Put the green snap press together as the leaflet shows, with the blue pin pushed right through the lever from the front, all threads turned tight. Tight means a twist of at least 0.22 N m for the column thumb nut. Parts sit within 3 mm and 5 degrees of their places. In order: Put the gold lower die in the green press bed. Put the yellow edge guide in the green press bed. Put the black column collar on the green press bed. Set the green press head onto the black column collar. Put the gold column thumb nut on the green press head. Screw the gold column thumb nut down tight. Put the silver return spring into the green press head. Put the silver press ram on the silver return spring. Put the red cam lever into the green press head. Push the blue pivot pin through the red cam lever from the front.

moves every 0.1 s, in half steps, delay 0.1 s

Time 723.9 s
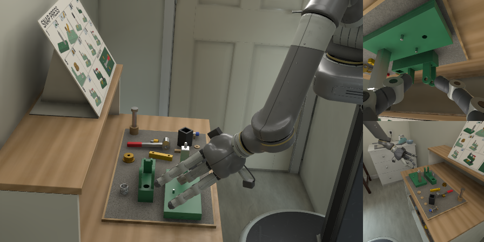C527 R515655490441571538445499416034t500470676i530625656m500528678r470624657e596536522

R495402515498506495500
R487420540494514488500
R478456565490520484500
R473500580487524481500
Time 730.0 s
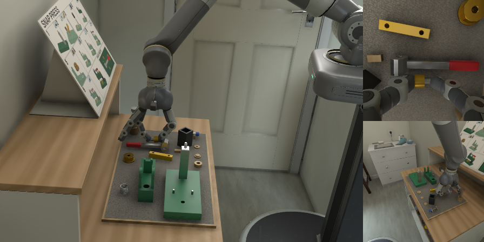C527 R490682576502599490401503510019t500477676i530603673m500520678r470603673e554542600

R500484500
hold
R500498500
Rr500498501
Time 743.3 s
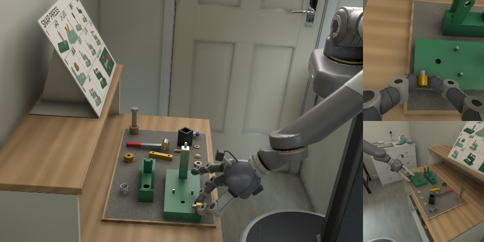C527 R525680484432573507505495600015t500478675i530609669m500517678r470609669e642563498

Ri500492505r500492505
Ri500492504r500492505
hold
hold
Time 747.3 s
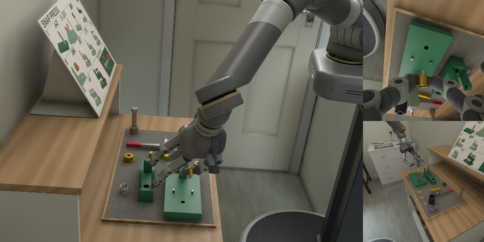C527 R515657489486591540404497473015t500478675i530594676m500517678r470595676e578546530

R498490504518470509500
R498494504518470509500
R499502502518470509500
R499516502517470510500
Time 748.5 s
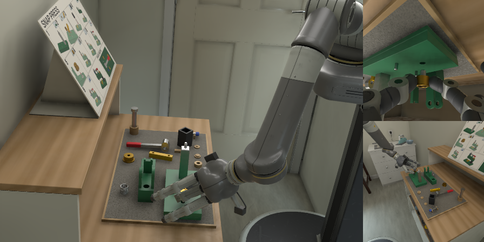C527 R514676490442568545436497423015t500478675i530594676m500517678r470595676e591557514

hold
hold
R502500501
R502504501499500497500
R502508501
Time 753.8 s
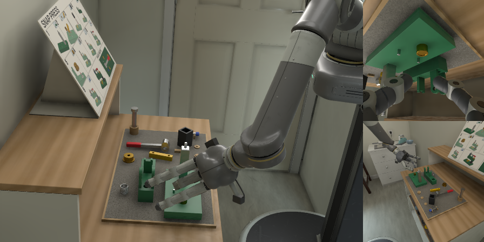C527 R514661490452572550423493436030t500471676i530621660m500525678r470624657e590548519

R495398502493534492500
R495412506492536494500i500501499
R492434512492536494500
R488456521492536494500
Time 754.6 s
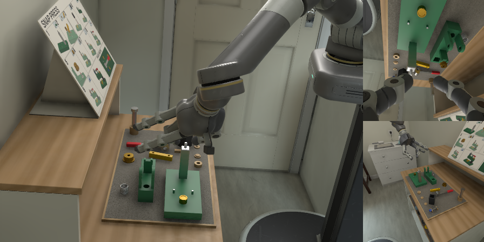C527 R511640498487583554401494485030t500472676i530625657m500525678r470624657e582544527

R482514538490534497500
R483516541489534499500
R483516541488534501500
R483514541490534502500
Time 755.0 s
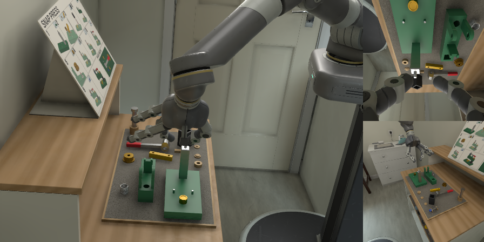C527 R507643506500587550401495509030t500472676i530625657m500525678r470624657e576546532

R485514541490534502500
R486514540488534501500e469496541
R484512539488534501500
R485514541489534504500
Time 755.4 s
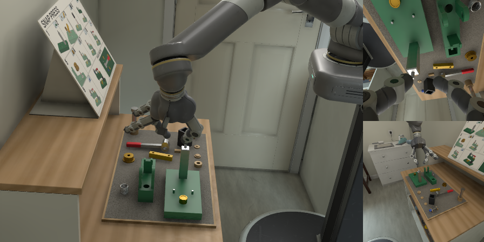C527 R504647516512591540408496538030t500472676i530625657m500525678r470624657e569546542

R486514540491534505500
R486514540490534506500
R485514541490534506500
R485512541490534506500
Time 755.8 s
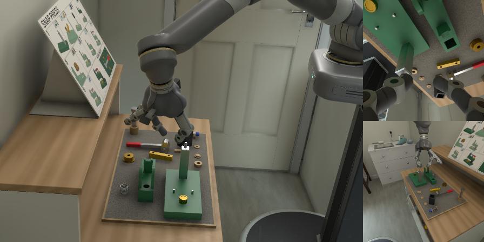C527 R501650524518594529421496562030t500472676i530625657m500525678r470624657e565543549

R485514541492534507500
R486516540492534507500
R486514540492534507500
R485512541493534510500
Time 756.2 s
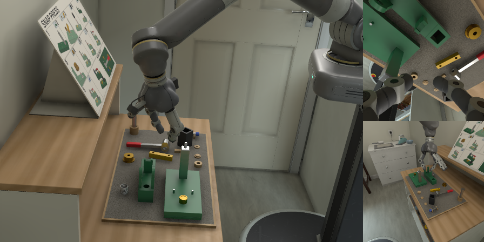C527 R497654533519596519441496581030t500472676i530625657m500525678r470624657e563540557

R487514540493534510500
R488514539494534508500
R486514540496536509500
R486514540495536511500
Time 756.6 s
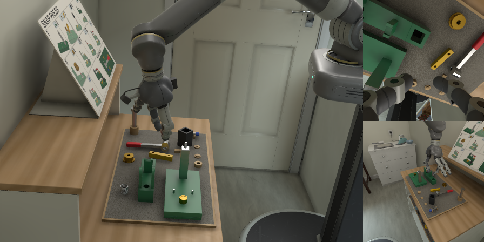C527 R494657541516598510465497594030t500472676i530625657m500525678r470624657e562537563

R487514540497534512500
R488514539497532510500
R488516539497534510500
R486522538498534513500
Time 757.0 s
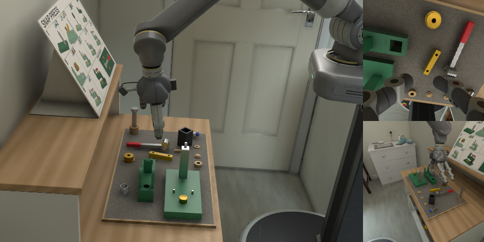C527 R491661550510599504492497600030t500472676i530625657m500525678r470624657e562534568

R491526533501534512500
R492534525502532510500
R493540519500528509500
R497536512501520507500
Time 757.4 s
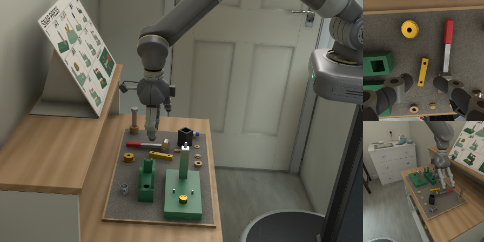C527 R489667556504600502514497599030t500472676i530625657m500525678r470624657e562535568

R499526506502512505500
R502514501
R501504498499502502500
R500500500
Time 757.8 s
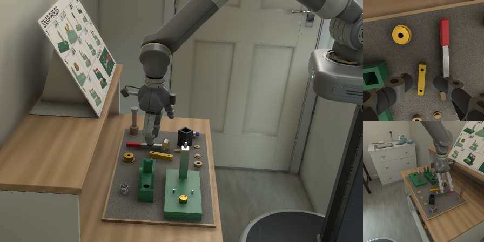C527 R489672557501600503522497597030t500472676i530625657m500525678r470624657e561537567

hold
Rt500504500m500496500
R500508500t500502499i500499501m500496499
R500520500t500506498i500496503m500491497r500497503e488514506
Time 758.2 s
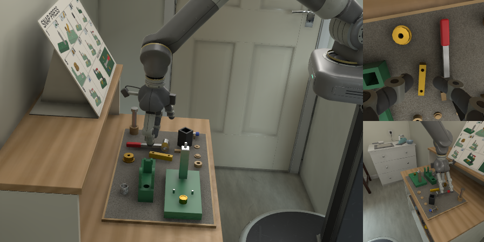C527 R489673557501600502523498597026t500474676i530625657m500523678r470624657e560537567

R499538502t500501500i500499500m500498500r500500499
R497548501500502500500t500504499i500498502m500494498r500498501
R499544502t500501501i500503498m500502502r500502498
R500534500t500501500i500501499m500497500r500501499
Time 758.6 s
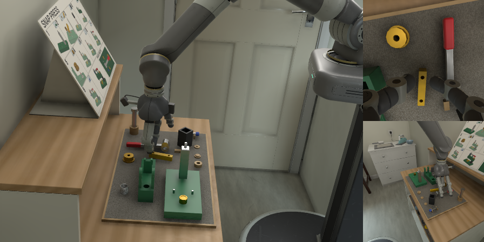C527 R488682557501600503523497597017t500477675i530624658m500518677r470623658e557543567

R500520500t500505499i500497503m500492498r500496503
R500510500t500500501i500501499m500502501r500501499
Ri500505496
Ri500504496
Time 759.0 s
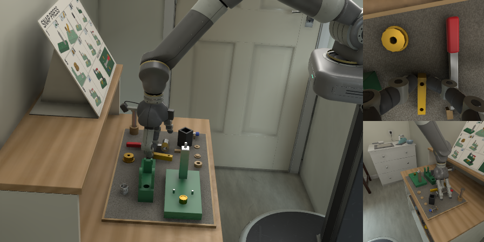C527 R488685557501600502523497597016t500478675i530623658m500518678r470623658e556545567

hold
Ri500501499
Rt500504500i500502498m500495500
R500500500500498500500t500505500
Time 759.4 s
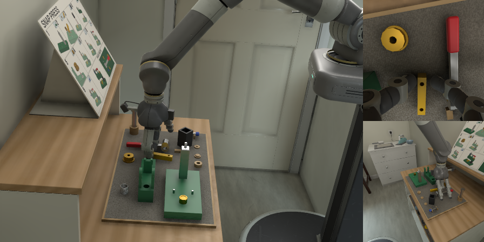C527 R488685557501600502523497597019t500477676i530622659m500520678r470624657e556545567

R500502500500496500500t500505500m500494500
R500504500500496500500t500505500m500494500
R501504498t500501500m500499500
R501506498500498500500t500504498i500502498m500493497r500498502
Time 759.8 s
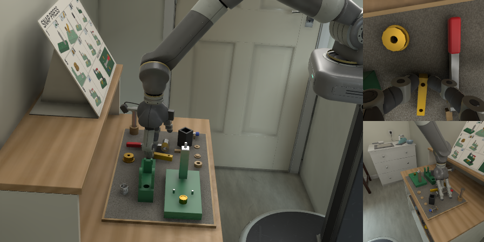C527 R488685557501600503521497598011t500481676i530621660m500516679r470624657e556546567

Rt500508496i500498501m500486493r500495505
R500504500t500511495i500494505m500481491r500493506
Ri500493506r500492506
Ri500494504m500483493r500492506
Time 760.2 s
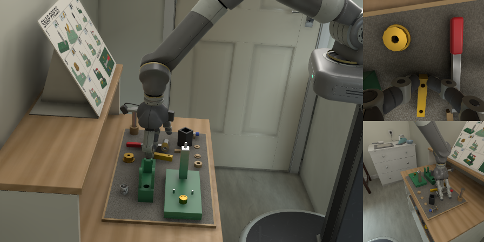C527 R488686556501600502520498598008t500482675i530615665m500514678r470619662e556546567

Ri500495504r500492506
Ri500495503r500492505
Ri500494504r500492505
Rr500492505
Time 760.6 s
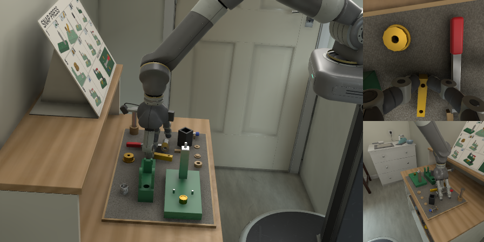C527 R488686556501600502520498598008t500482675i530608670m500514678r470608669e556546567

Ri500495503r500492505
Rr500492505
R499496502r500493504
R500488500500496500500
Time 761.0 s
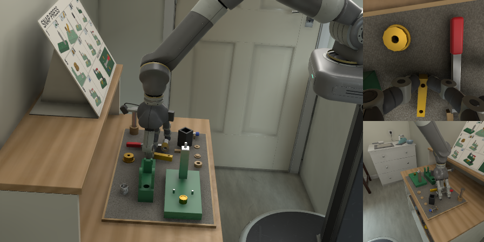C527 R488686557501600502520497598008t500483675i530603673m500514678r470600674e556546567

R503472493500486500500i500498501
R509458486500476500500
R512454479500468500500
R513460477500464500500
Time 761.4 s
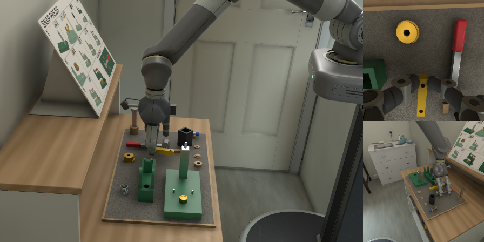C527 R489679554500600502507498600008t500483675i530602674m500514678r470598676e558542568

R514468476500464500500i500498501r500499500
R516470472500464500500
R517472473501462498500
R516470472501462498500i500498500r500498501
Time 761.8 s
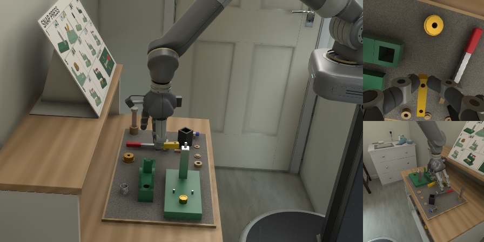C527 R493672549499600502478498598008t500483675i530600674m500514678r470596676e561535568

R517472475500464500500
R517472473498464499500i500498501
R516472472499464497500i500496502r500499500
R515472474500464500500
